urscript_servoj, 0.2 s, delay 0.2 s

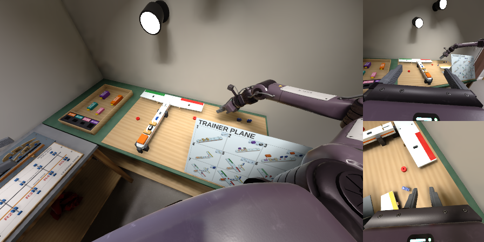R joints 92 81 -112 88 -36 13 -108, 550 -445 115, 50 28 -82, 48 -87 0, 30. L joints -32 67 44 93 -61 61 -137, 448 397 328, 48 -88 -7, -87 -48 10, 110. Torso joints 753. Base. Head -20 50. Camera 125 -27 659, 60 -22 -77, -35 -94 0
servoj([1.6000, 1.4191, -1.9550, 1.5418, -0.6346, 0.2251, -1.8808]) # right
rq_move(185) # right
servoj([-0.5555, 1.1620, 0.7625, 1.6195, -1.0564, 1.0561, -2.3840]) # left
rq_move(0) # left
set_torso([0.753])
set_base([0.000, 0.000, 0.0000])
set_head([-0.3559, 0.8789])

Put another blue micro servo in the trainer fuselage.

servoj([1.5550, 1.3699, -2.0098, 1.1544, -0.7053, 0.6640, -2.3438]) # right
servoj([-0.5548, 1.1624, 0.7615, 1.6191, -1.0558, 1.0558, -2.3835]) # left
set_base([0.000, 0.000, 0.0002])
